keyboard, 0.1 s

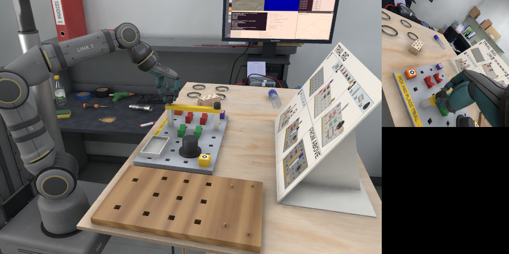R -68 331 864, 2 100 0, 99 -2 12, 6, tips 13 27 104, 13 54 105, 5 37 53. Base. Camera 438, 0 44 90, 100 1 0

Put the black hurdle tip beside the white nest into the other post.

> f2 x6
